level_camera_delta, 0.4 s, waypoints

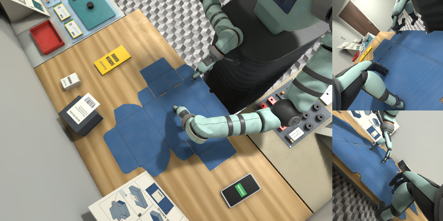R 103 825 428, -21 97 -13, -81 -24 -54, 30, tips 13 10 91, 13 69 91, 5 37 62. L 28 827 246, -2 100 1, 55 2 -83, 74, tips 13 4 105, 18 -83 105, 4 -82 106. Base. Camera 841, -5 95 32, 100 5 0

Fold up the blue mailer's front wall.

R497501498500500500499t500501500i499500500m500500501 L501511500499500497502t500499499i500500500m499494501 B500500500
